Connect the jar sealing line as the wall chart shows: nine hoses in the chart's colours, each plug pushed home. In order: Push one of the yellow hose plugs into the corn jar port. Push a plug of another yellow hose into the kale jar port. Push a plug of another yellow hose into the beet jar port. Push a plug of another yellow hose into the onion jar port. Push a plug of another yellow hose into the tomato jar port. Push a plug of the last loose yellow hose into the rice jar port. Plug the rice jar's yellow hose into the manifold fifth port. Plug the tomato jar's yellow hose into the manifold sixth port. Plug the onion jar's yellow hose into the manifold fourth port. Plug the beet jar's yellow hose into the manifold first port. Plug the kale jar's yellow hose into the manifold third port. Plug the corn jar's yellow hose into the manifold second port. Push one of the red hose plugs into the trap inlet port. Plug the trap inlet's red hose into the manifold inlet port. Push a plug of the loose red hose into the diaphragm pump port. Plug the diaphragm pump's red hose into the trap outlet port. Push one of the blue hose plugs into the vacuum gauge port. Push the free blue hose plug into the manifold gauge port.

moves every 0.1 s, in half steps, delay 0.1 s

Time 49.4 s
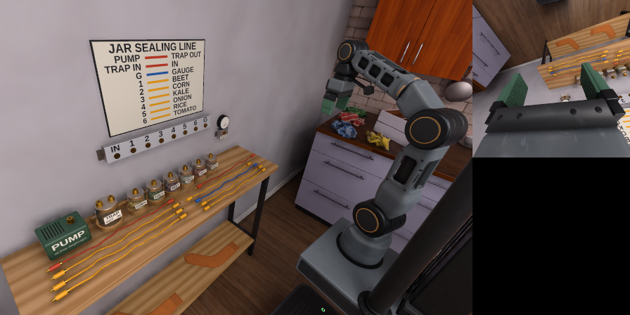C532 R594567455500600499424500435094e628547383

hold
B500500503
B500500512
B500500526
B500500539
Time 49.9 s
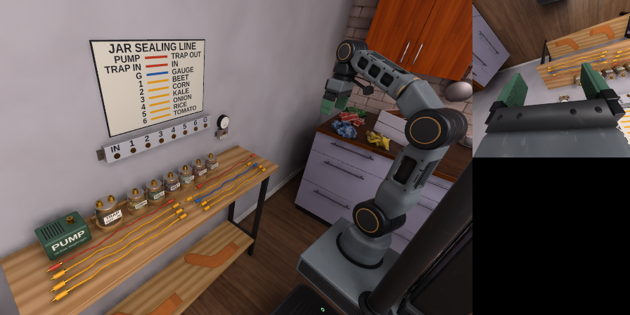C532 R593567454500600499426500433094e628547383

B500500550
R498500498 B500500559
B500500566
B500500572
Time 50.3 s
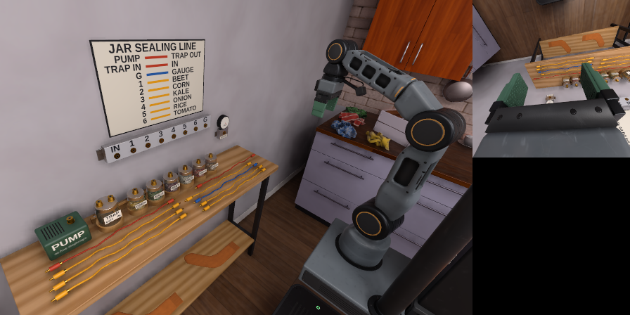C532 R580567446501600499437500422094e627547382

B500500576
B500500578
B500500577
B500500575
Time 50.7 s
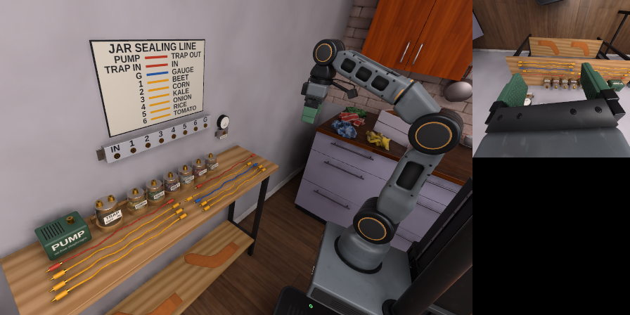C532 R566567431501600499456500410094e625547379

B500500570
B500500562
B500500554
B500500545
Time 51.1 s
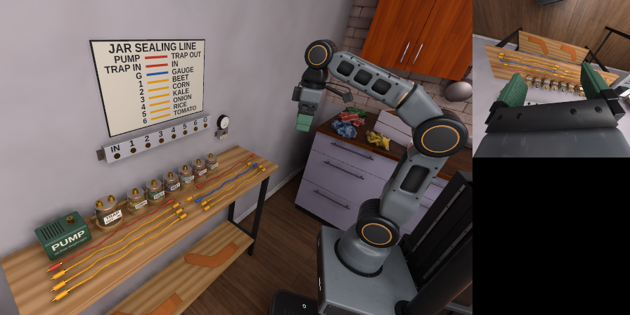C532 R556567416501600500475500403094e624547377

R500500502 B500500534
B500500520
B501500508
R500500502 B507500504
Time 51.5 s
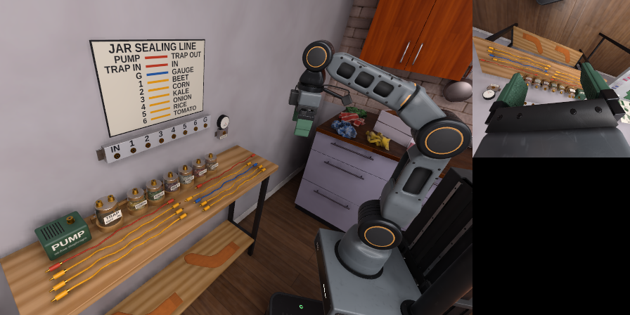C532 R552567409501600500484500401094e624547375

B519500507
B533500514
B544501520
B553501524
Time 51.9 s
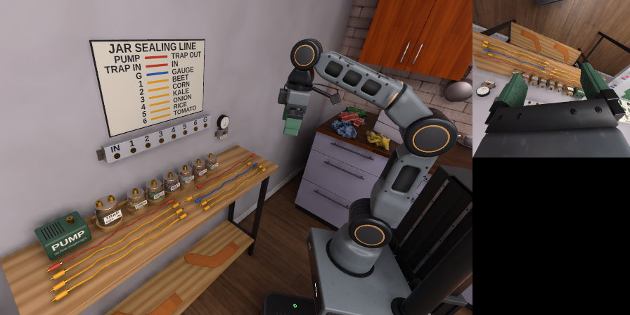C532 R542567408501600500487500401094e616547376

R498500498 B559501526
B562502527
B562502528
B558501524
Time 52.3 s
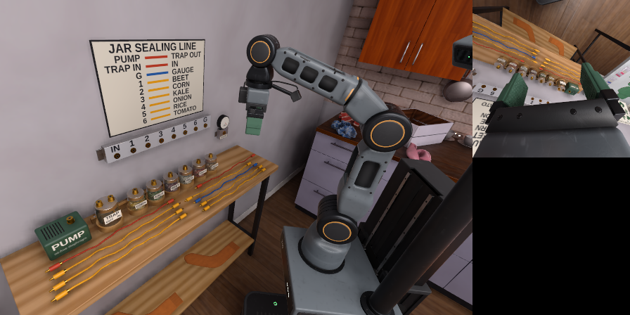C532 R513567403501600500495500400094e592547378

B551501520
B541501518
B529501513
B515500505
